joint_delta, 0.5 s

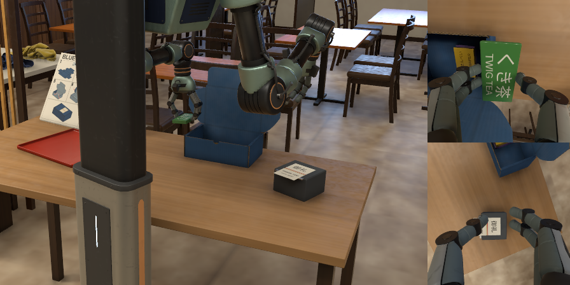R joints 7 7 114 30 -112 15, 446 -183 287, 9 35 -93, 100 -4 8, 33, tips 0 -26 146, 12 25 147, -12 25 147. L joints 8 7 86 12 -94 -74, 465 258 134, 0 -10 -100, -28 95 -9, 51, tips 0 34 145, 12 -34 147, -12 -34 147. Torso joints 935. Base. Camera -994 -1011 715, 74 58 -33, 62 -78 3

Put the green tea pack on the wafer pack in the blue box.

R500499501500500500501t500500500i500500500m500500500 L592364308357602523485t500491499i500507499m500508499 B500500500
